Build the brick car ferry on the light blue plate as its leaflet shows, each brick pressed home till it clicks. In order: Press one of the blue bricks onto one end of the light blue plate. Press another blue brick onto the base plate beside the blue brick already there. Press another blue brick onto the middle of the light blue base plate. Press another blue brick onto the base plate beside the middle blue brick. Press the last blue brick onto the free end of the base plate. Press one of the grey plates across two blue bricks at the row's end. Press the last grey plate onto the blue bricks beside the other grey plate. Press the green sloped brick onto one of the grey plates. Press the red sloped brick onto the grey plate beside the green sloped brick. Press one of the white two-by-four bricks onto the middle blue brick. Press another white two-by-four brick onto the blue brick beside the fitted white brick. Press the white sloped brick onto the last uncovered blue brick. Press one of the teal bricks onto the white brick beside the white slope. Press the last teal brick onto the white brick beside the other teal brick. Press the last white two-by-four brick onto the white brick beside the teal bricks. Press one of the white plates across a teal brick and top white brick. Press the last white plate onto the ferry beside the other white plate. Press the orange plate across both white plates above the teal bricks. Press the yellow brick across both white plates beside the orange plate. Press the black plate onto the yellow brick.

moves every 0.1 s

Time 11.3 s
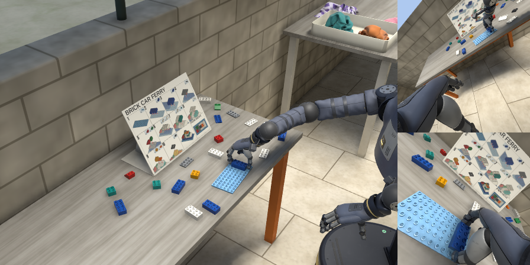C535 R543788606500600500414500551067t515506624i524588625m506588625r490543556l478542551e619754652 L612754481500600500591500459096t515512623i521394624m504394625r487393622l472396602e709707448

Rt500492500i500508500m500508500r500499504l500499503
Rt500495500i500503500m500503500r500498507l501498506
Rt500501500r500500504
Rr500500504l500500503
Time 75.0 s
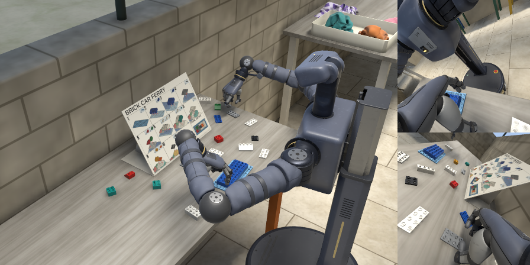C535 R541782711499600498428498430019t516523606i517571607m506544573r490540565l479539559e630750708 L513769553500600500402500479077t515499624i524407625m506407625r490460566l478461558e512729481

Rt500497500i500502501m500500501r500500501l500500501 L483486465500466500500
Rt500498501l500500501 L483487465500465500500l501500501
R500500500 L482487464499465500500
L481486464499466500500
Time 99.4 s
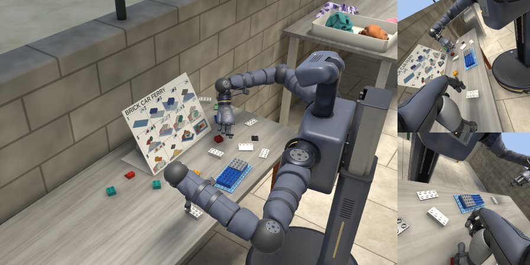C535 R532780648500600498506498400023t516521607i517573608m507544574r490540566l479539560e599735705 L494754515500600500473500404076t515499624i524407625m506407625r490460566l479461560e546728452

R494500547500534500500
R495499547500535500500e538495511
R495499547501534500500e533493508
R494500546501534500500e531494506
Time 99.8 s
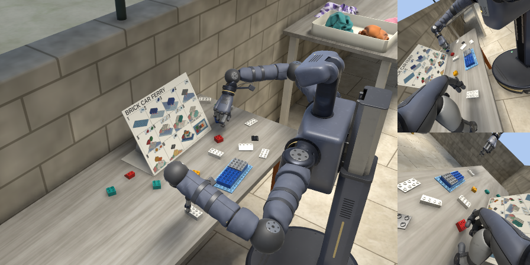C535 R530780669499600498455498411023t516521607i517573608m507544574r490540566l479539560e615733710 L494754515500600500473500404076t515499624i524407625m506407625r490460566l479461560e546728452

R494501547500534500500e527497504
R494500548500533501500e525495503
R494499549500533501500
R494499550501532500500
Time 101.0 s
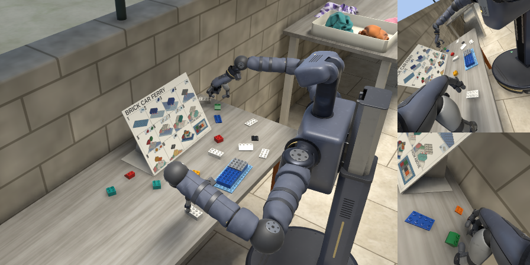C535 R523780726498600500400498505023t516521607i517573608m507544574r490540566l479539560e626730711 L494754515500600500473500404076t515499624i524407625m506407625r490460566l479461560e546728452

hold
R500500499500500500500
hold
R500501500
R499508500
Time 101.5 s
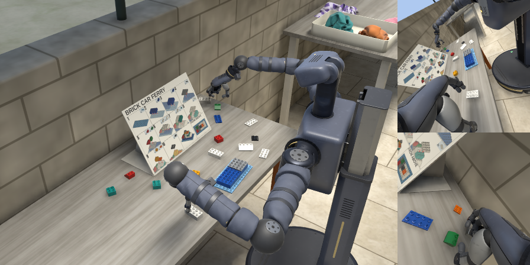C535 R523780727498600500400498505023t516521607i517573608m507544574r490540566l479539560e626731711 L494754515500600500473500404076t515499624i524407625m506407625r490460566l479461560e546728452

R498517499500499499500e496500500
R499523498500498499500
R499524499500498500500
R500521500
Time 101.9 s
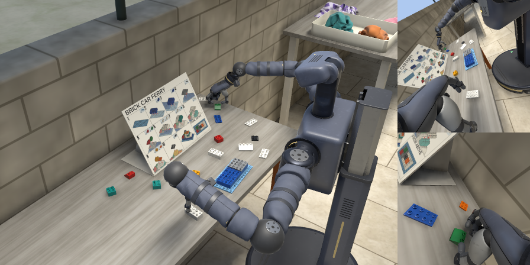C535 R523790726499600500400499503023t516521607i517573608m507544574r490540566l479539560e625732711 L494754515500600500473500404076t515499624i524407625m506407625r490460566l479461560e546728452

R500514500
hold
R500501500
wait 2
Rt501505500i501495500
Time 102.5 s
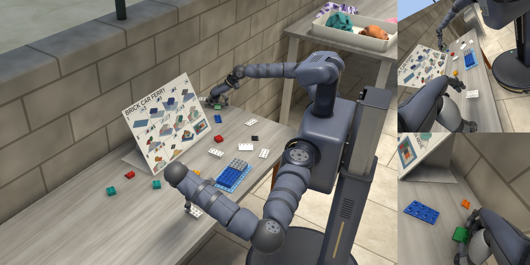C535 R523792726499600500400499503023t516521607i517573608m507544574r490540566l479539560e624734711 L494754515500600500473500404076t515499624i524407625m506407625r490460566l479461560e546728452

hold
R500500500501500501500i501495500
Ri500495500
R501499499500500500500t500501499i500497499
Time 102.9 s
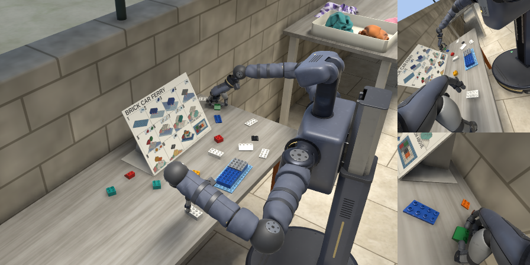C535 R523792726498600501400498503016t517525607i517568608m507544574r490540566l479539560e625734711 L494754515500600500473500404076t515499624i524407625m506407625r490460566l479461560e546728452

R501496499t500507497i501491496m500500497r500501498l500501498
R500489498500499500500t501514495i503487493r500500497l501500497
R501483493500496499500t502515494i503486492m500500497
R504482477499490499500t502517493i503483492m500500497r500500497l501501497
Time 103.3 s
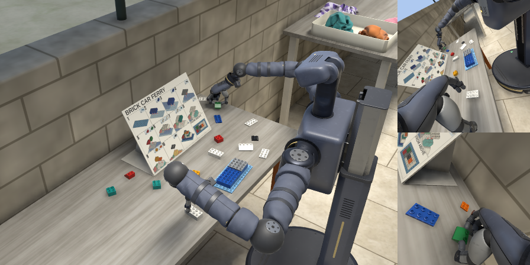C535 R523788725499600501400499500016t517525607i518567608m507544571r491540563l479539557e625732711 L494754515500600500473500404076t515499624i524407625m506407625r490460566l479461560e546728452

R506484461499483500500m500500497r500500497l501500498
R508488452500477500500m500500497l500500498
R510492448500474500500m500500497r500500497l500500498
R509495447500471500500e498499500
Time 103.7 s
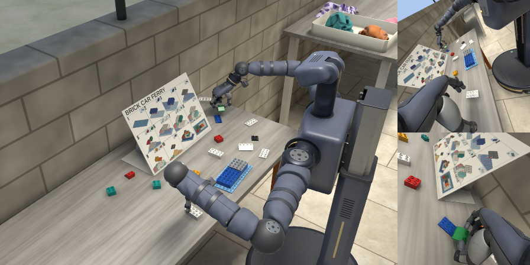C535 R526783705498600500405499469016t518525607i517566608m507544568r491540560l479540555e628732711 L494754515500600500473500404076t515499624i524407625m506407625r490460566l479461560e546728452

R508496449500470500500t500518492m500500497r499501497l500501498e493497500
R508496451499469499500
R509496452499468499500m500500497l500501498
R508497452499467500500
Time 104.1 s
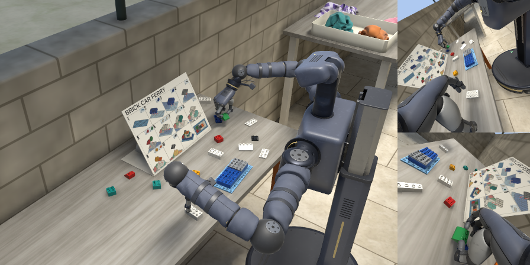C535 R530781683499600500430499429016t517525607i517567608m507544565r490540558l478541552e624732711 L494754515500600500473500404076t515499624i524407625m506407625r490460566l479461560e546728452

R508497453499467500500m500501498r500501499
R508496454500467499500
R507496455500467499500
R507496455499467500500r500502499l500501499e466499492
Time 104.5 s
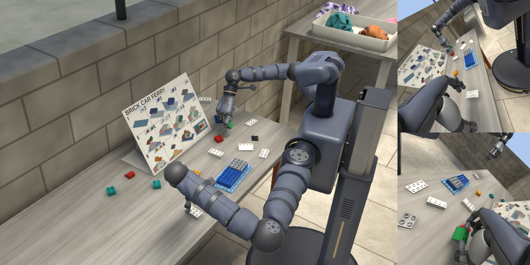C535 R533779662499600499474499403016t517525607i517567608m507545563r490541557l478541551e612734709 L494754515500600500473500404076t515499624i524407625m506407625r490460566l479461560e546728452

R508496454499468500500
R508496454500468499500
R508496454500468499500
R508496453500468500500
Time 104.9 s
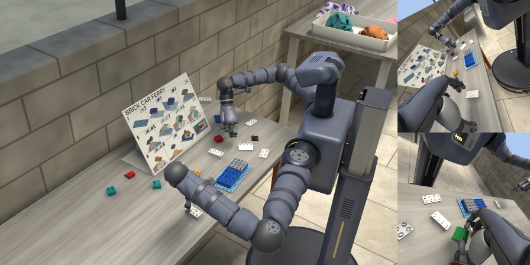C535 R537777642500600499524499403016t517525607i517567608m507545563r490543556l478542551e595734703 L494754515500600500473500404076t515499624i524407625m506407625r490460566l479461560e546728452

R508496452500469500500e456498475
R509496450500470499500e456496471
R509495449500471499500e457498467
R509497449499474500500e459500463
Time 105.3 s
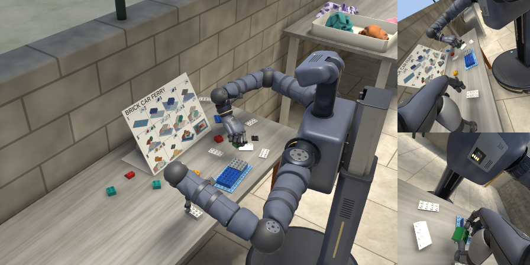C535 R540775619501600500566499424016t517525607i517567608m507545563r490543556l478542551e575733691 L494754515500600500473500404076t515499624i524407625m506407625r490460566l479461560e546728452

R508500451499477500500e464500463
R507504459500482500500
R506508468500487500500
R504512482499493500500
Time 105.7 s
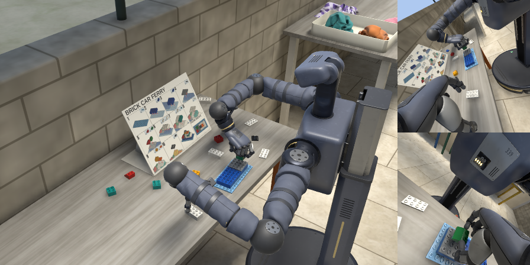C535 R543777601501600500584499446016t517525607i517567608m507545563r490543556l478542551e562734676 L494754515500600500473500404076t515499624i524407625m506407625r490460566l479461560e546728452

R501513494499497500500
R500508499
hold
hold
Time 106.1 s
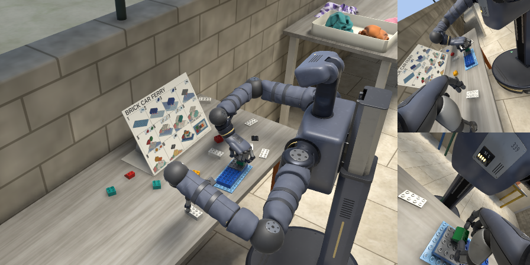C535 R543781599501600499586498449016t517525607i517567608m507545563r490543556l478542551e561736675 L494754515500600500473500404076t515499624i524407625m506407625r490460566l479461560e546728452

hold
R500502502500499500500
R500504503500498500500
R500505502
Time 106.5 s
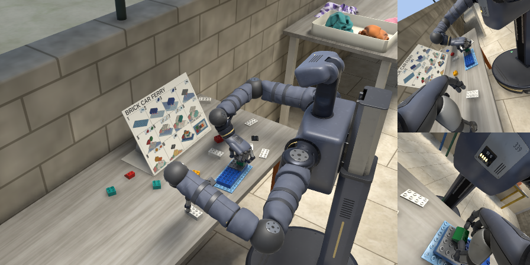C535 R543782600501600499587498450016t517525607i517567608m507545563r490543556l478542551e561737675 L494754515500600500473500404076t515499624i524407625m506407625r490460566l479461560e546728452

R500504500
R500504500
R500504500
hold
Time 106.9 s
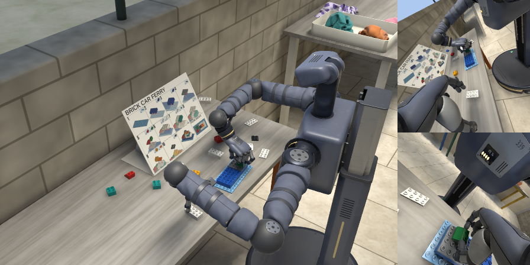C535 R543783600501600499587498450016t517525607i517567608m507545563r490543556l478542551e561738675 L494754515500600500473500404076t515499624i524407625m506407625r490460566l479461560e546728452

hold
R500500500501501500500
R501499499501502500500
R501500499
R500502500
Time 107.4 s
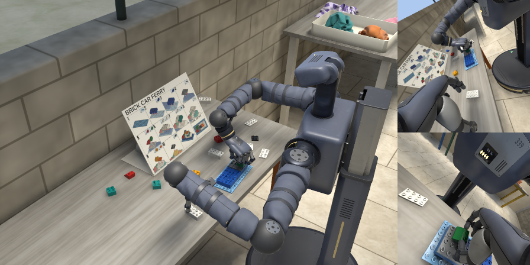C535 R544783599501600500586499449016t517525607i517567608m507545563r490543556l478542551e561737675 L494754515500600500473500404076t515499624i524407625m506407625r490460566l479461560e546728452

R500505500
R500507500
R500509501
R501510501
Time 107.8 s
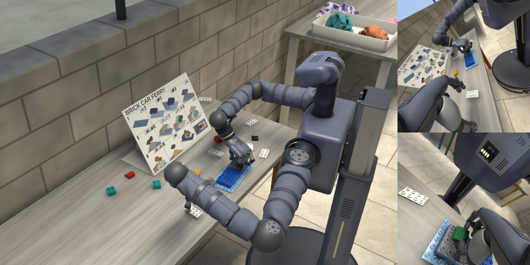C535 R543784599501600500586499449016t517525607i517567608m507545563r490543556l478542551e561738674 L494754515500600500473500404076t515499624i524407625m506407625r490460566l479461560e546728452

R501510501
Rt500517493
Rt501517494
hold
R500507500t501513496i502486495
R500504501t500504499i501495499
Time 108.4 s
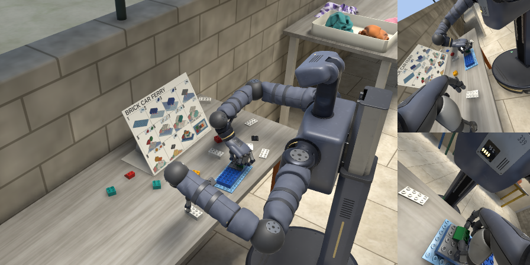C535 R543785599501600500586499449016t517525606i517567608m507545563r490543556l478542551e561739675 L494754515500600500473500404076t515499624i524407625m506407625r490460566l479461560e546728452

R500501501500500500500t500499500i500501500e500495501
R500501501t500498500i500502500e501496502
R500499501t500496501i500503500
R501490503500501500500t500497500
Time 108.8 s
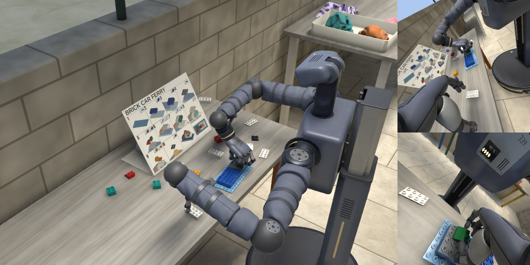C535 R544784600501600500586499448020t517522607i517570608m507545563r490543556l478542551e561737675 L494754515500600500473500404076t515499624i524407625m506407625r490460566l479461560e546728452

R503480508500503500500
R510476523500509500500i500502500m500499504r500499504l500498503
R517478540500514500500t500501500m500499506
R520482551500519500500r500498507l501498506e549489551
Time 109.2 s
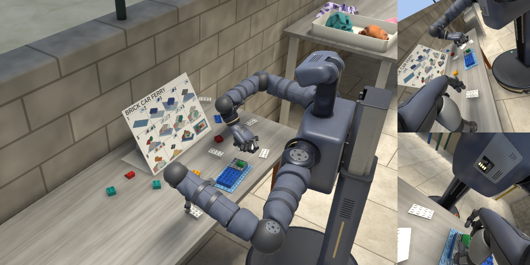C535 R549774613500600500576500435021t517522606i517572608m507544567r490542559l478540553e570734686 L494754515500600500473500404076t515499624i524407625m506407625r490460566l479461560e546728452

R521485555500523500500m500500506l500500504e559489550
R521487554500525500500m500500506r500500503l501500503e567493545
R521488553500526500500r500500502l500500502e569493536
R522490553501527499500r500500502
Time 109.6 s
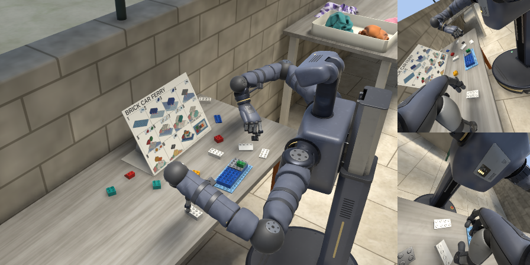C535 R558769637499600500545500411021t517522606i517572608m507544573r490541564l478540557e599730705 L494754515500600500473500404076t515499624i524407625m506407625r490460566l479461560e546728452

R521489552501528499500l500500502
R520488551500528500500r500500502
R520489551500528500500r500499501
R520489551500528499500l501499501
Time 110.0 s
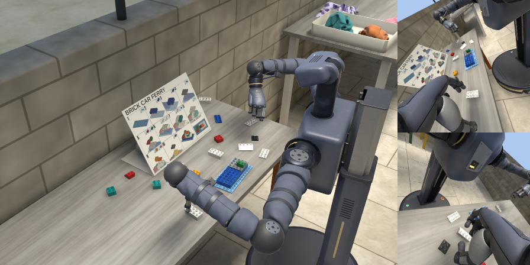C535 R568764659499600500503500400021t517522606i517572608m507544574r490540566l478540559e632729711 L494754515500600500473500404076t515499624i524407625m506407625r490460566l479461560e546728452

R520489552501527499500
R520489553501526500500
R521488553501525500500
R521488553500524499500
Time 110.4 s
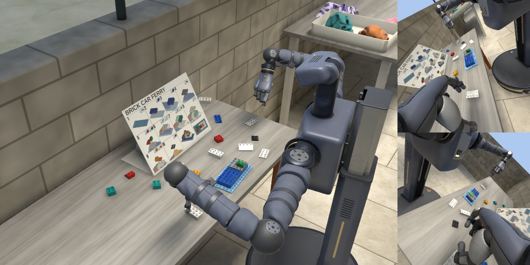C535 R577758683499600500463500407021t517522606i517572608m507544574r490540566l479539560e657728706 L494754515500600500473500404076t515499624i524407625m506407625r490460566l479461560e546728452

R520489551500521500500
R517491544501516500500
R514493536501511499500
R509495525501507499500
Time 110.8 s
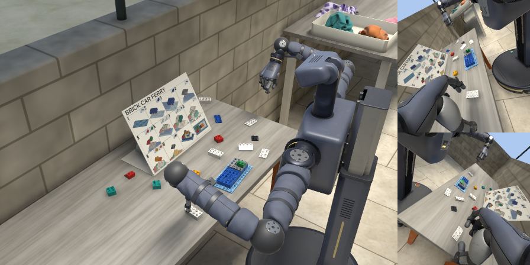C535 R585755701500600500443500418021t517522606i517572608m507544574r490540566l479539560e667728702 L494754515500600500473500404076t515499624i524407625m506407625r490460566l479461560e546728452

R506496516501504500500
R503498508500502500500
hold
hold
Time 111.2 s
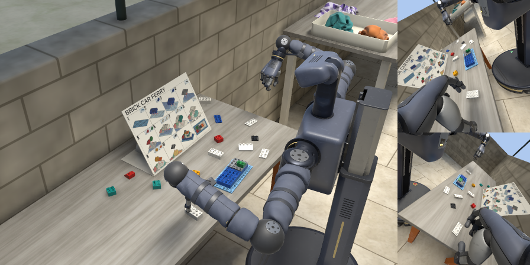C535 R586754704500600500441500419021t517522606i517572608m507544574r490540566l479539560e668728701 L494754515500600500473500404076t515499624i524407625m506407625r490460566l479461560e546728452

hold
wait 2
R500500499
hold
hold
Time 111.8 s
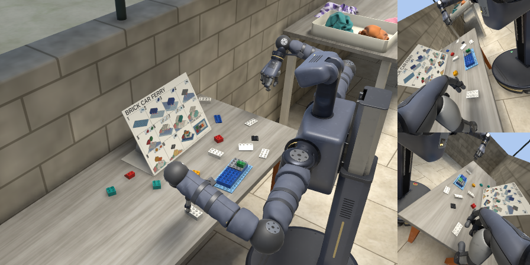C535 R586754704500600500441500419021t517522606i517572608m507544574r490540566l479539560e668728701 L494754515500600500473500404076t515499624i524407625m506407625r490460566l479461560e546728452

hold
B501500495
B505500483
B511500467
